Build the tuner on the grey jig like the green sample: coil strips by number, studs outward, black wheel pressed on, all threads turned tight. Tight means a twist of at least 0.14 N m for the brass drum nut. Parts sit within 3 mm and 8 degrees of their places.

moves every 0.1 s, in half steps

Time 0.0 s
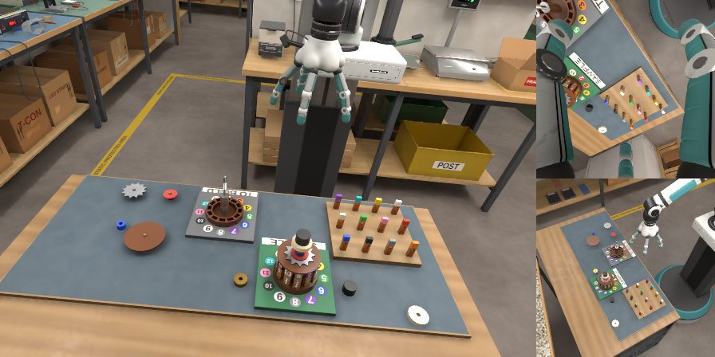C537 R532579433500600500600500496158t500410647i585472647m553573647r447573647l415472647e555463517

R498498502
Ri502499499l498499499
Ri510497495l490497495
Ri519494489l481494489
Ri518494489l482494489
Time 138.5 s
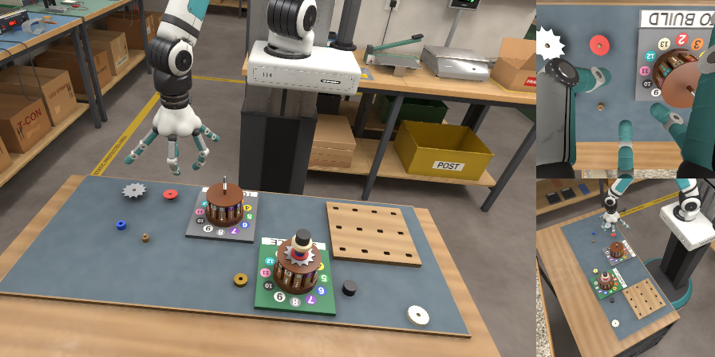C537 R453619419501600500558499418057t500464645i612464630m522530645r478530645l389463630e491474470

R396570528500488502500t500502500i500500499m498498500r502498500
R396574528500488502500t500495502i502500498m503504502r497504502l498500498
R398574527500488502500i504499496r498502501l497499497
R402570527498490502500i504499496
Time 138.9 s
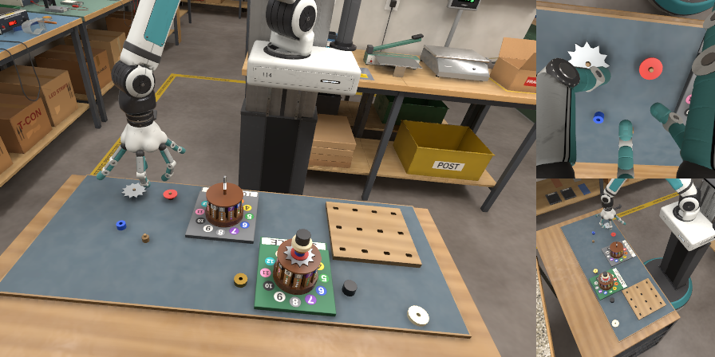C537 R431634425501600500565500424064t500460647i610464632m523532647r476532647l389464631e474486466

R418562523498492502500
R438552519500494502500i504499496
R463538510500496502500
R483524506i504499496
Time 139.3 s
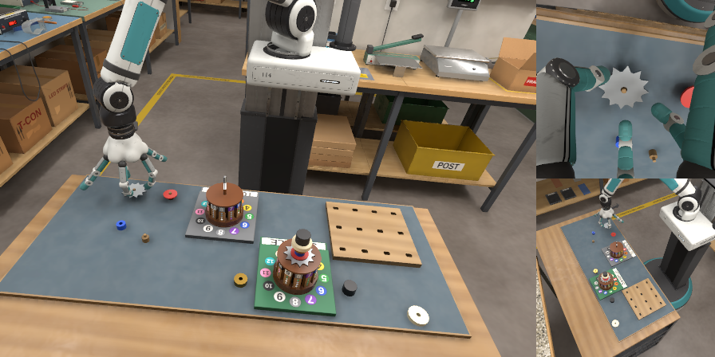C537 R419645428501600500568499426065t500460647i610464631m524533647r476533647l389464631e463497465

R496510502
hold
R502498502500498502500
hold
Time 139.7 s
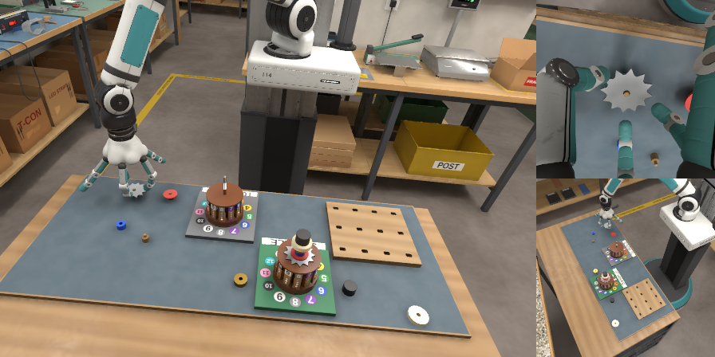C537 R419646428500600500568500427065t500460647i611464631m524533647r476533647l389464631e462498464

hold
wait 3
R504496502
hold
R502498502
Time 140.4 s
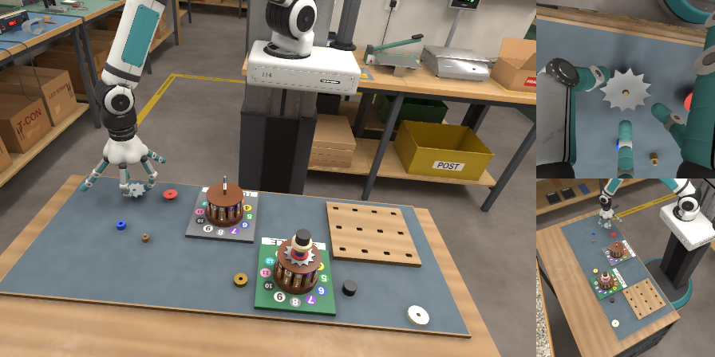C537 R419646428500600500568500427065t500460647i611464631m524533647r476533647l389464631e463498464

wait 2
R502500502
R502504504
R502506504
R500506502
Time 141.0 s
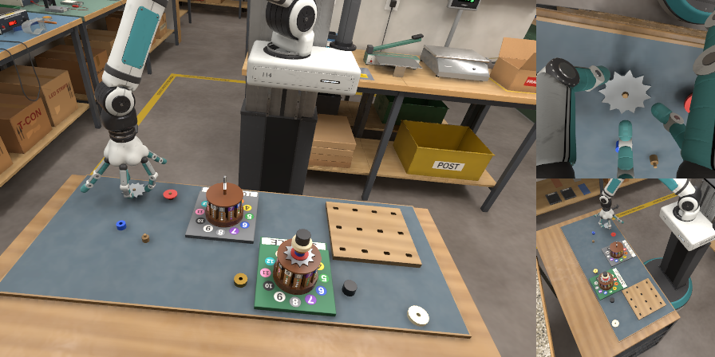C537 R419647428500600500568500427065t500460647i611464631m524533647r476533647l389464631e462499464

R500506502
R502508502
R502506502t500504500i502499498m498497500r502497500l499499498
R502504502t500507500m496494500r504495500
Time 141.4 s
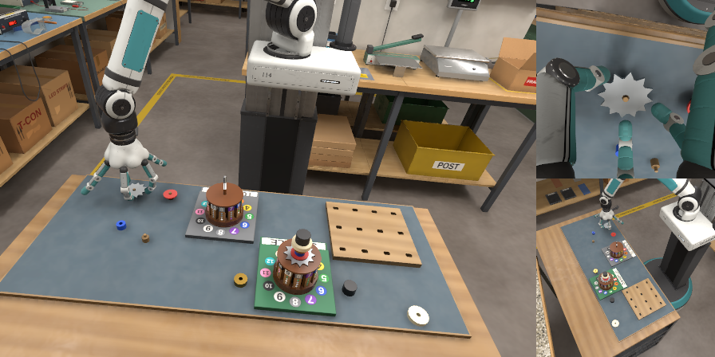C537 R419648428500600500568500427065t500460647i611464631m524533647r476533647l389464631e462500463

Rt500510500m494491500r506492500
Rt500511500m493490500r507491500
Rt500511500m493490500r507490500
Rt500504499m498497499r502497499
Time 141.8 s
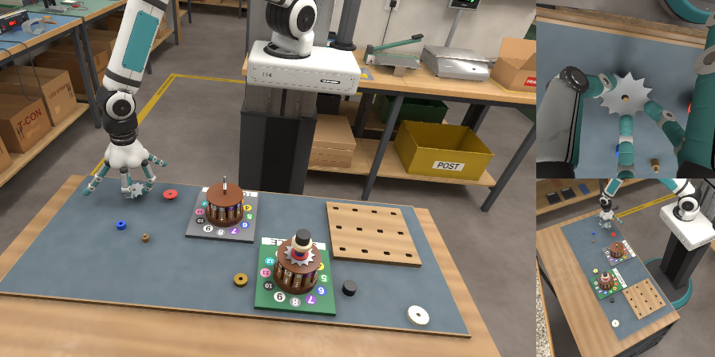C537 R419649428500600500568500427045t500471647i611464631m518526647r482526647l391464633e462500463

Rt500505497i501500499m497495497r502496497l497499497
Ri499500501m498495496r502495496l499500499
Rt500506496i497501502m497494496l501501501
Rt500507497i497501503m497493497r502494498l501501501
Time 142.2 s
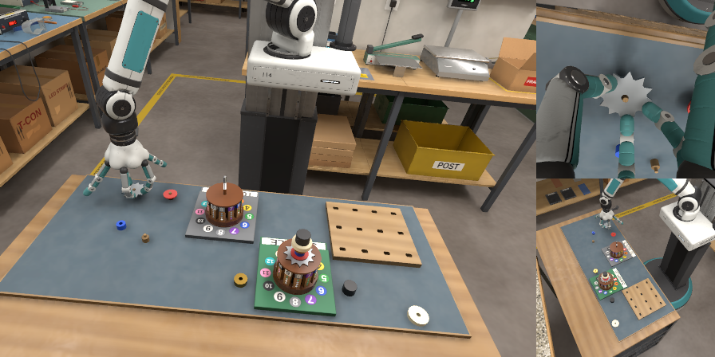C537 R419649428500600500568500427042t500471646i609465633m515525646r484525646l393465635e462500463

Rt500508496i497501502r502493497l501500501
Rt500509496i495502504m497492497r503493497
Rt500510496i495502504r503492497l501500500
R500490502t500511495i494502504m497491496l501501501
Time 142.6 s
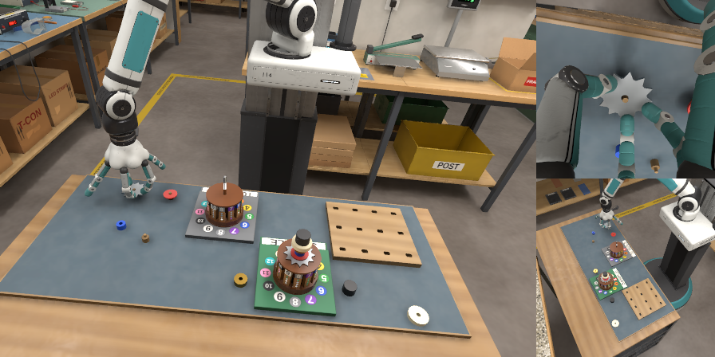C537 R419649428500600500568500427042t500471646i603467637m515525646r484525646l396466637e462500463

R502474502t500512495i495501503m496490496r504491496l502501501
R510456501t500512494i496501503m496489495l504502503
R524444497t500513494i495502503m495489495r505490495
R547436491t500514493i495502503m495488494r505489495l505502503
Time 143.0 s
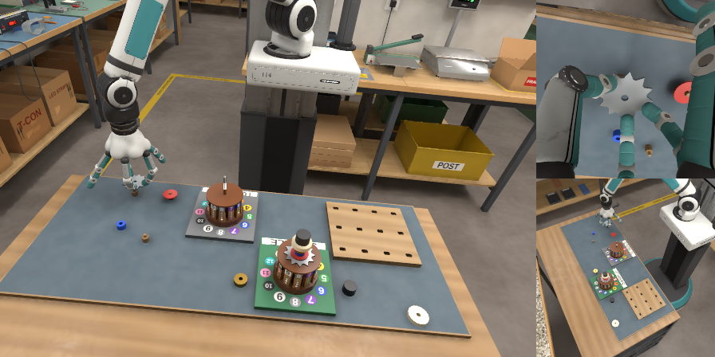C537 R422639427500600500568500427042t500471646i597469641m515525646r485525646l399468639e465494465

R573432484t500515493i497501502m494488494r506489495l505501503
R594430477t500516492i496501502m494487494r506488494l505501503
R608430474i496501502l505501503
R614434475
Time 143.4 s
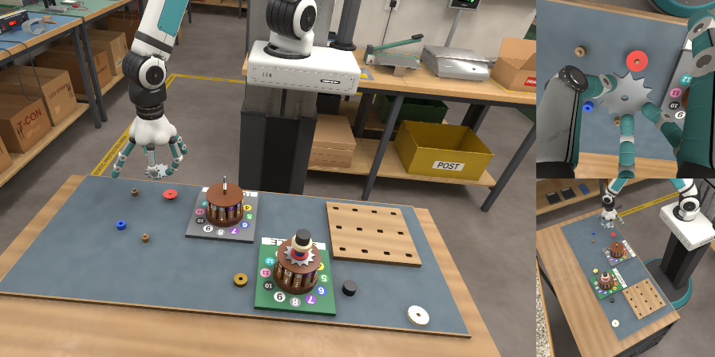C537 R443625422499600500568501427042t500471646i593470644m515525646r485525646l405469643e480481467

R616438475i497501501
R616448475
R614458473i498501501l502501501
R610470474
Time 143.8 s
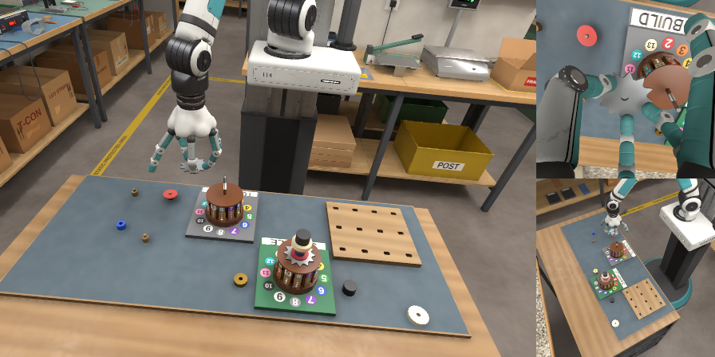C537 R467615416499600500568501427042t500471646i590471645m515525646r485525646l407470644e496472471

R600484477
R581498483
R557508488
R531510492
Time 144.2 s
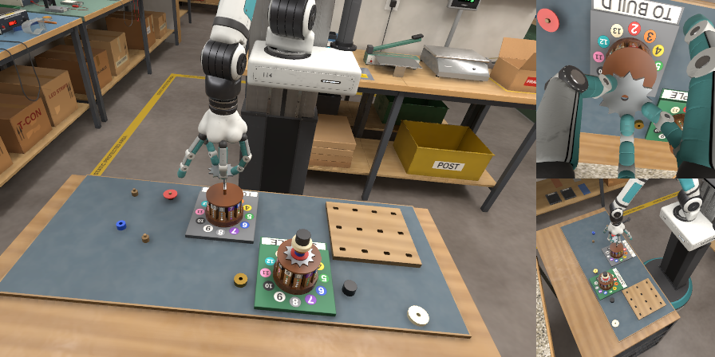C537 R483615412499600500568501427042t500471646i590471645m515525646r485525646l408470644e504470470

R512510499
R502506502
hold
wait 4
R498500502
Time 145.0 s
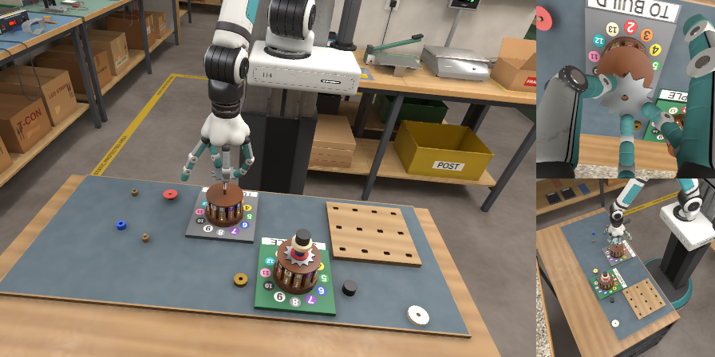C537 R484616412500600500568500427042t500471646i590471645m515525646r485525646l408470644e504471468

R496500502
hold
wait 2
R500498502
R502498500
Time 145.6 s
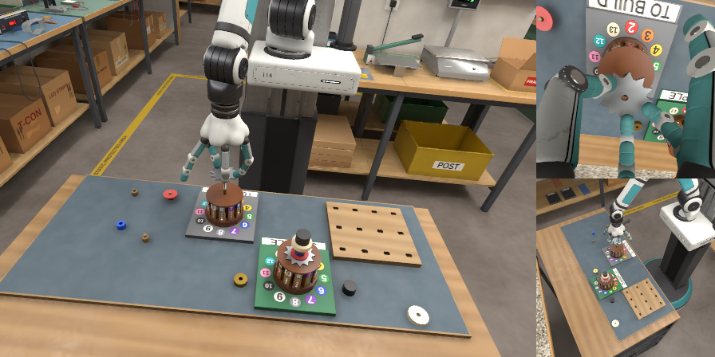C537 R484617412500600500568500427042t500471646i590471645m515525646r485525646l408470644e504471468

R502500500
R500504502
R500506502
R500506502
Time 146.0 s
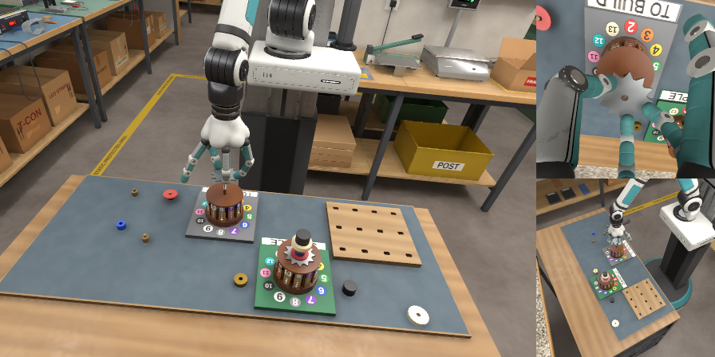C537 R484618412500600500568500427042t500471646i590471645m515525646r485525646l408470644e504472467

R500506502
R498508502
R498508502
R500508502
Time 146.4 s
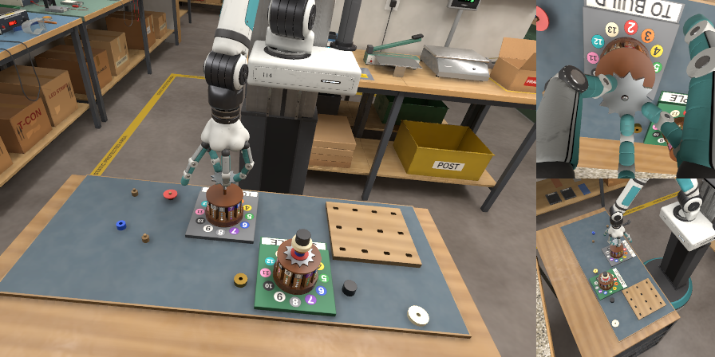C537 R484620412500600500568500427042t500471646i590471645m515525646r485525646l408470644e503473466

R500508502
R500510502
R498510502
R498510502
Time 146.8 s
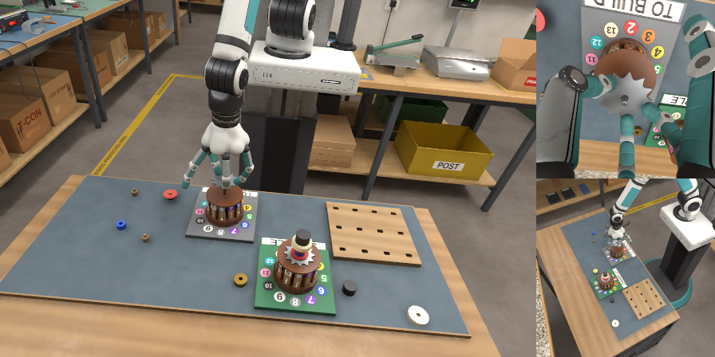C537 R484622412500600500568500427042t500471646i590471645m515525646r485525646l408470644e503474464

R500508502
R500508502
R500508502
R498508502
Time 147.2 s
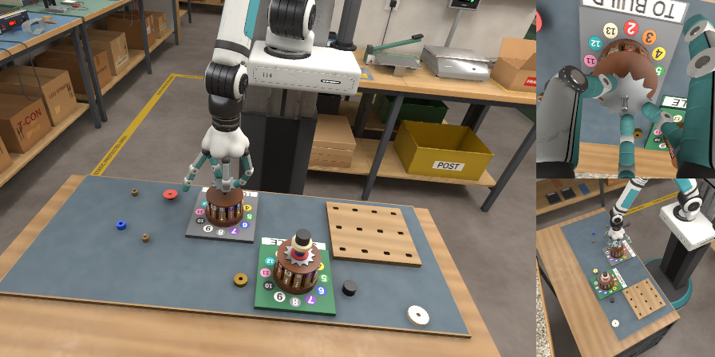C537 R484624412500600500568500427042t500471646i590471645m515525646r485525646l408470644e502475463

R498508502
R500510502
R500510500
R500508500
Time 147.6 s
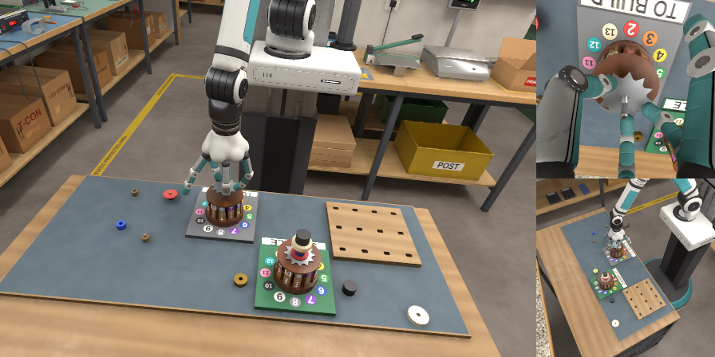C537 R484627412500600500568500427042t500471646i590471645m515525646r485525646l408470644e501477461

R498508502
R498508504
R500510502
R500510502
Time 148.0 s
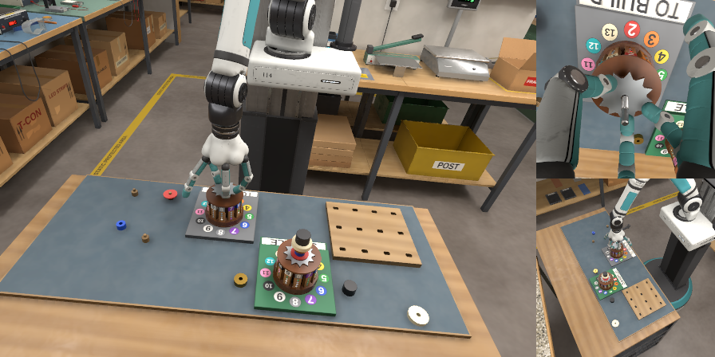C537 R484629412500600500568500427042t500471646i590471645m515525646r485525646l408470644e501478459

R500508502
R498508502
R498508502t500513494i502499499m495489495r505490496l499500499
Rt500504497i511496494m501497498r499497498l491497494
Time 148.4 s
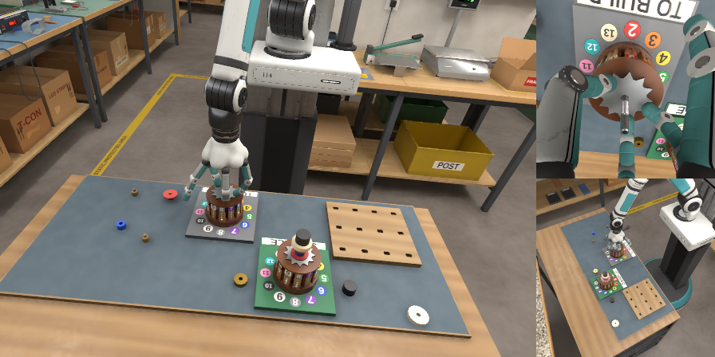C537 R484631412500600500568500427042t500471646i590471645m515525646r485525646l408470644e500479458

R500500502t500492500i513495492m507505500r494505500l484495489
Rt500488501i516495490m509508501r491508501l484495489
Rt500487502i512496491m509509502r491509502l488496491
Rt500493501i511497491m505506501r495506501l492497494
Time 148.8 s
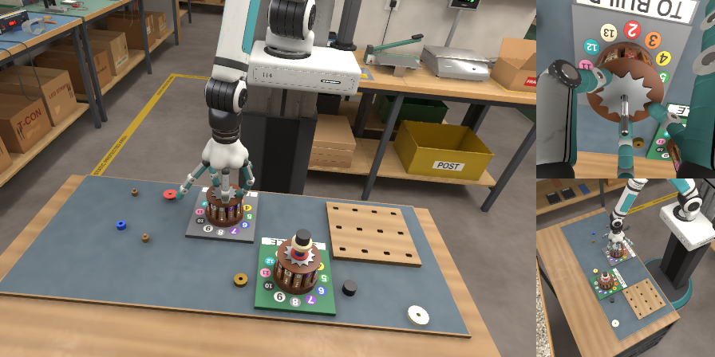C537 R484631412500600500568500427061t500461647i607465634m522531646r477531646l392465633e500479458

Rt500498500i504499496m502502500r498502500
R500484502t500505500i505498495m497496500r503496500
R500458502t500509500m494492500r505493500
R496434504t500512500m493490500r507491500
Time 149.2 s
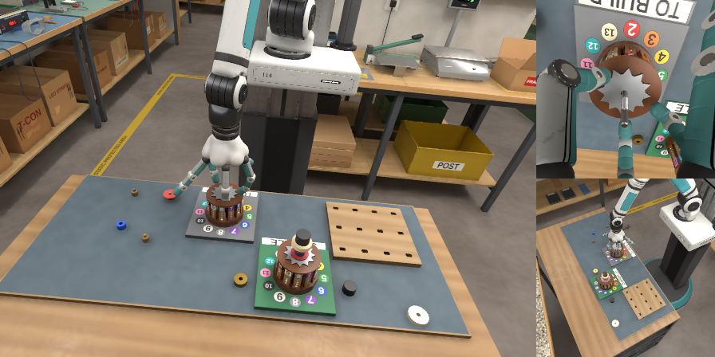C537 R484628412500600500568500427058t500463647i609464633m522530647r478530647l389464631e501477460

R489418505t500511500m493491500r507491500
R473422511t500505498i503499497m497496498r503496498l499500499
R454444519t500501500i503499497m499499500r500499500l498500498
R437476527t500502500m499499500r501499500
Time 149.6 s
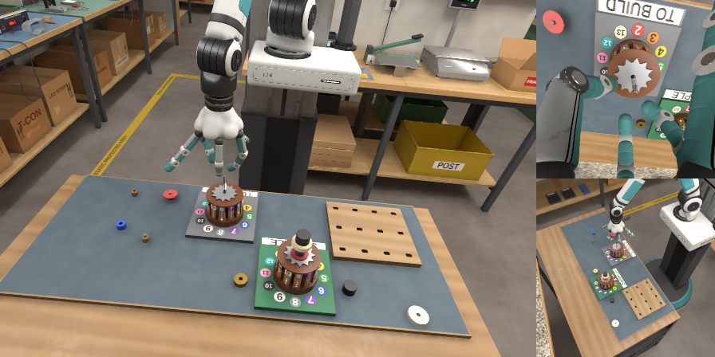C537 R479613414500600500568500427040t500472646i610464632m516522646r483523646l390464631e503470472

R423504531t500503499m498498499r502498499l498499498
R415534534t500510495i501500500m494492496r506492496l501500500
R411562534t500500501i503499497m499499500r501499500l497499497
R413582534t500502500m499499500r501499500l498499498
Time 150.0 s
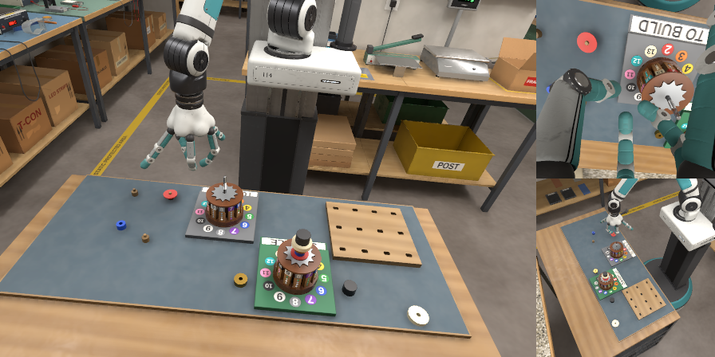C537 R461619420501600500568500427028t500478644i610464632m513518644r487519644l392465633e493473470

R417592533t500506498i498501502m497496498r503496499l499500499
R429592530t500499501i501500499m501501501r499502501l496499497
R448584524t500496502i501500499m502503502r498502502
R468568516l496499496
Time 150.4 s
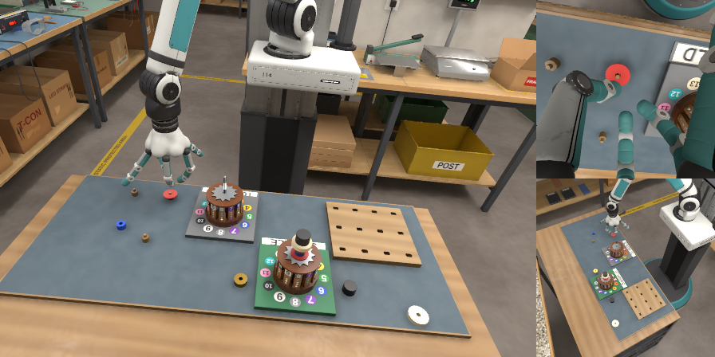C537 R446638426501600500568500427030t500477646i611464631m513519645r486520645l390465632e477486463

R485550508t500497501l496499496
R496530502l497499497
hold
hold
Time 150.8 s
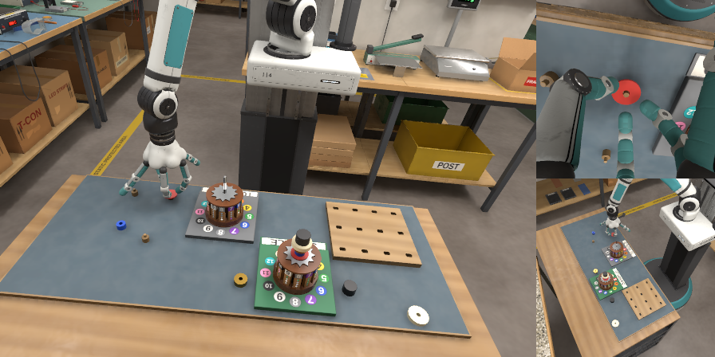C537 R444646427500600500568500427035t500474647i612464629m515521647r485521647l389464631e473491460

hold
hold
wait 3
R502500502
R502504500
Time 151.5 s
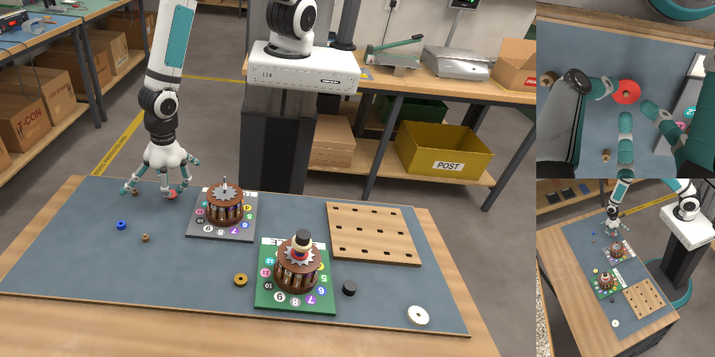C537 R444646427500600500568500427035t500474647i612464629m515521647r485521647l389464631e474491460

R502508500
R502508502
R502508502
R500506502
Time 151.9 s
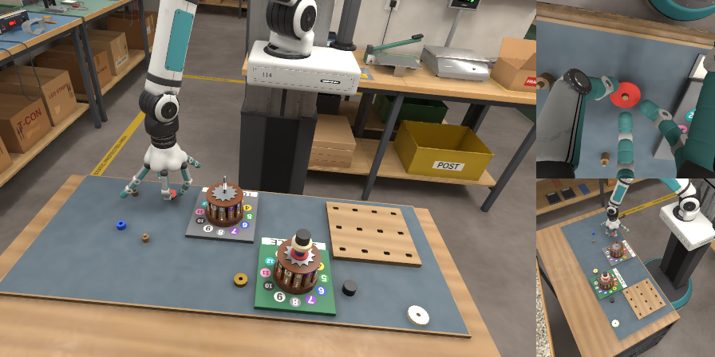C537 R444648427500600500568500427035t500474647i612464629m515521647r485521647l389464631e473493459

R500506502t500503500m498497500r502497500l498499498
R500504502t500505500m497496500r503496500
Rt500505500m497495500r503496500
Rt500505500m497495500r503496500
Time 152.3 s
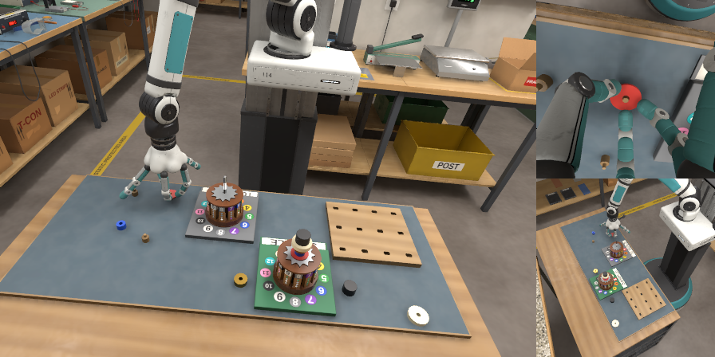C537 R444649427500600500568500427027t500478647i612464629m513518647r487518647l388464630e472494459

Rt500501499m499499499r501499499
Rt500506497i498501502m496495497r504495497l501500501
Rt500507497i495502504m496494497r504494497l503501502
Rt500507497i494502505r504494497l504501504
Rt500508497i494502505m496494497r505494497l504501503
